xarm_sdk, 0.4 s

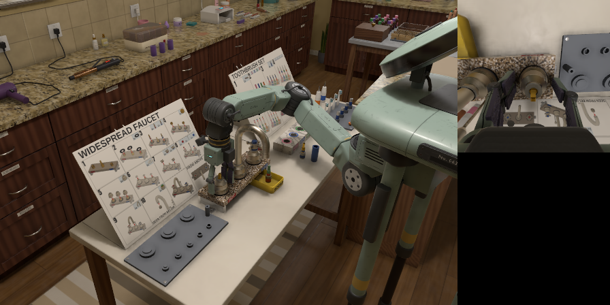R 540 307 938, 0 0 -100, -21 98 0, 68. Base. Camera -210 918 1664, 64 -55 -54, -65 -76 0
arm.set_servo_cartesian([540.1, 307.2, 937.7, 180.0, 0.2, -167.7])
arm.set_gripper_position(484)
base.move(0.0, 0.0, 0.0)

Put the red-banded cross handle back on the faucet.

arm.set_servo_cartesian([541.5, 307.0, 994.7, 180.2, -0.2, -166.2])
base.move(0.1, 0.0, 0.0)
